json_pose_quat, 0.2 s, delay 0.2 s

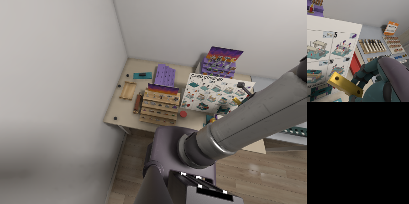R 385 -309 243, 0 1 -100, 68 -74 -1, 15, tips 14 31 124, 24 62 125, 6 62 125, -10 43 56, -22 42 51. Base. Camera 1 164 881, 42 8 -90, 19 -98 0
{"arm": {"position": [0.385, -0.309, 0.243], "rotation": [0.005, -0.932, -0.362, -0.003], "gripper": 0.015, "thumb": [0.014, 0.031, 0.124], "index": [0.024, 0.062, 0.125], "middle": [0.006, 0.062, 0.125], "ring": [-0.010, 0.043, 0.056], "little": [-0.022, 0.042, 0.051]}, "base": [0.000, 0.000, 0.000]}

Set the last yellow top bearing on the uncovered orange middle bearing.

{"arm": {"position": [0.321, -0.339, 0.192], "rotation": [0.000, -0.984, -0.177, 0.002], "gripper": 0.001, "thumb": [0.016, 0.043, 0.120], "index": [0.023, 0.057, 0.123], "middle": [0.005, 0.055, 0.122], "little": [-0.021, 0.041, 0.051]}}
